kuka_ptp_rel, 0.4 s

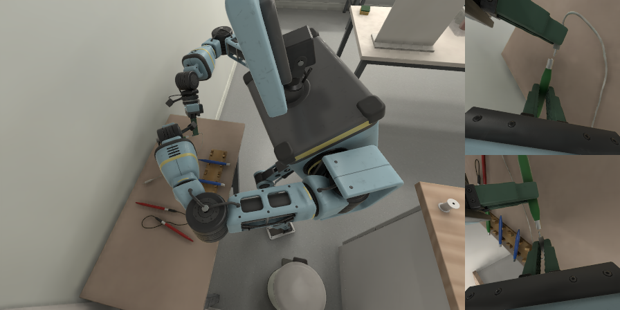R joints 109 72 -82 128 103 -58 -136, 416 -198 63, 8 59 -81, 14 -81 -57, 8. L joints 120 3 -95 84 90 -50 91, 503 -177 59, 9 -57 -82, -14 80 -58, 14. Torso joints 358. Base. Camera 367 399 750, -10 -54 -84, -97 23 -4

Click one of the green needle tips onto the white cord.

R: PTP_REL {A1 0.07, A2 0.17, A3 0.12, A4 -0.12, A5 0.31, A6 -0.18, A7 -0.30}
R: GRIP(0.0)
L: PTP_REL {A1 -0.03, A2 0.12, A3 0.03, A4 0.03, A5 0.03, A6 -0.03, A7 -0.12}
L: GRIP(0.0)
